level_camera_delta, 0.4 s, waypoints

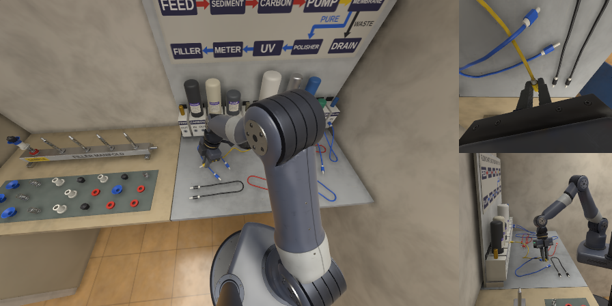R -107 595 368, -28 95 -16, 49 0 -87, 13. Base. Head 23 54. Camera 678, 0 81 58, 100 0 0

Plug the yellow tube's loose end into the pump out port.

R547465553500565501487 B500500500 E499499
